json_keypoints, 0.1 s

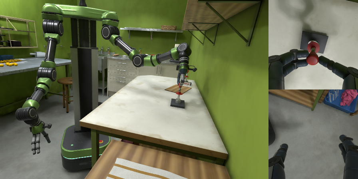R 563 -246 585, 29 20 -94, 95 -21 24, 126, tips 0 -75 146, 12 74 147, -12 74 147. L 641 612 983, -1 2 -100, 89 -45 -2, 20, tips 0 19 128, 12 -18 130, -12 -18 130. Base. Camera 1463 40 1236, -91 28 -30, 28 96 7
{"right": {"points": [529.1, -270.2, 697.8, 494.3, -230.7, 567.5, 632.5, -261.9, 603.1], "thumb": [0.0, -74.9, 145.6], "index": [11.5, 73.6, 146.7], "middle": [-11.5, 73.6, 146.7]}, "left": {"points": [642.0, 610.5, 1102.9, 658.5, 603.5, 982.6, 623.1, 621.1, 983.3], "thumb": [0.0, 18.8, 128.4], "index": [11.5, -18.1, 130.0], "middle": [-11.5, -17.6, 129.8]}, "base": [0.0, 0.0, 0.000]}

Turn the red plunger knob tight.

{"right": {"points": [529.3, -270.2, 697.6, 494.6, -230.6, 567.3, 632.8, -261.8, 603.0]}, "left": {"points": [641.0, 611.5, 1103.7, 649.4, 602.7, 983.7, 633.3, 621.1, 983.7], "thumb": [0.0, 15.5, 127.2], "index": [11.5, -14.4, 129.1], "middle": [-11.5, -14.0, 128.9]}, "base": [-0.1, 0.1, 0.000]}
